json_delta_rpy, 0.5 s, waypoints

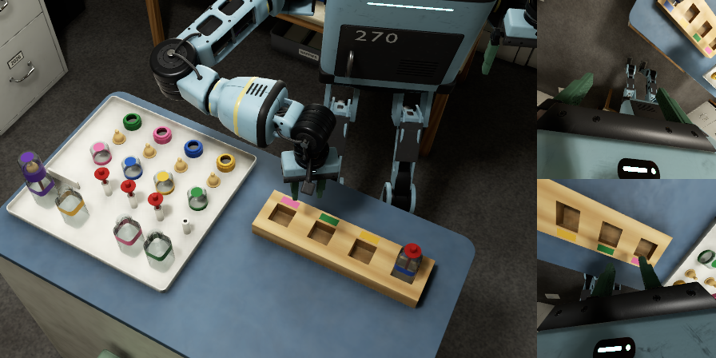R 420 -169 932, 0 0 -100, 24 -97 0, 42. L 273 207 1197, 0 0 -100, 0 -100 0, 110. Base. Camera 1186 -163 2019, -59 -7 -81, -12 99 0

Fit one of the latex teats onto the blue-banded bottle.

{"right": {"position": {"x": -79.3, "y": -178.2, "z": -43.5}, "rotation": {"roll": -0.3, "pitch": 0.3, "yaw": 7.8}}, "left": {"position": {"x": -0.2, "y": -0.3, "z": 0.0}, "rotation": {"roll": 0.1, "pitch": 0.0, "yaw": 0.0}}}
